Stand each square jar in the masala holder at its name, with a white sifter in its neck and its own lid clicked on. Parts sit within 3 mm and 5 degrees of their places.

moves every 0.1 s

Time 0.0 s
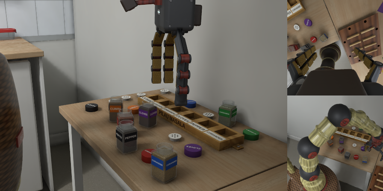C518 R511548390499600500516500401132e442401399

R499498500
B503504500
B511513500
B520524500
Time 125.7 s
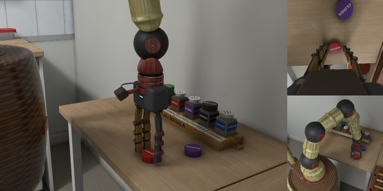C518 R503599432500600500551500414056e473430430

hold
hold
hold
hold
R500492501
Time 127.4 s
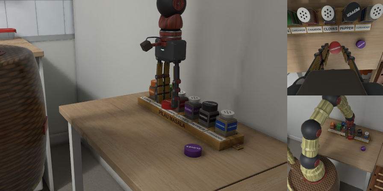C518 R519577476500600499551499414047e465421454

R518483550
R518484549
R518485549
R515491544
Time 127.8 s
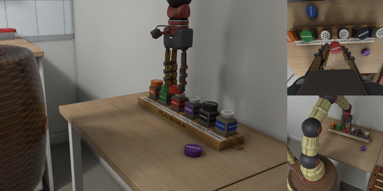C518 R527571496500600499551499414047e466423463

R512497537
R508505523
R504509511
R501507502
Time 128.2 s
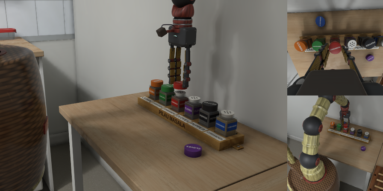C518 R531573507500600499551499414047e468428469

hold
hold
hold
hold
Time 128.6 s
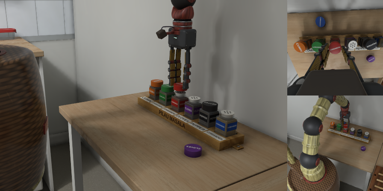C518 R531574507500600500551500414047e468429469

R499501499
R499503499
R499505498
R499505498
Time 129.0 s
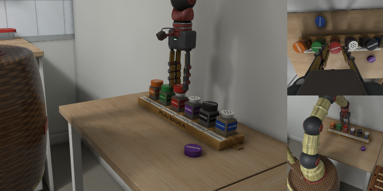C518 R531575508500600500551500414047e469430469

R499506498
R499506499
R499505499
R499504499
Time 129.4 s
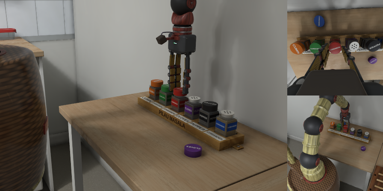C518 R531578507500600500551500414047e470432470

hold
hold
hold
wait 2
R499499499501500500510
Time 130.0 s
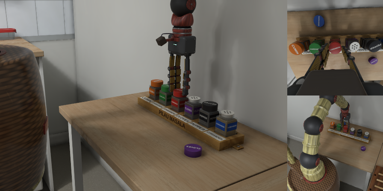C518 R531579507500600500551500414047e470432470

hold
hold
hold
hold
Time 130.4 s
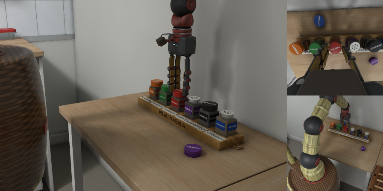C518 R531579507500600500551500414054e470432470

hold
hold
hold
R499492499
R499487499
